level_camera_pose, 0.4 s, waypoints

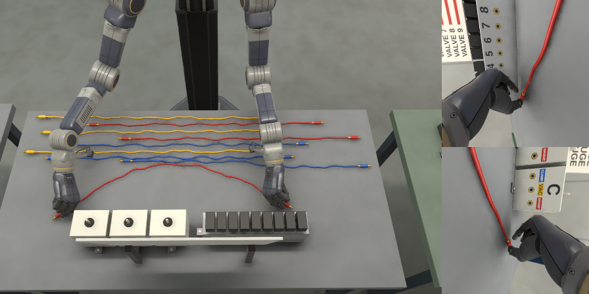R -519 1179 397, -53 68 -50, 66 -4 -75, 8, tips 15 31 124, 16 63 125, 6 44 75, -10 40 66, -22 39 60. L 212 1179 427, 59 68 -43, 56 5 83, 8, tips 15 -31 124, 16 -63 126, 7 -44 74, -10 -40 66, -21 -39 60. Base. Camera 1202, 0 88 47, 100 0 0
R370795349447568450566496425008t500500500i500500500m500500500r500500500l500500500 L553795357559568457556505583008t500500500i500500500m500500500r500500500l500500500 B500500500

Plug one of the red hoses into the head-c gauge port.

R370799350447568450566496425008 L553799357i499501500
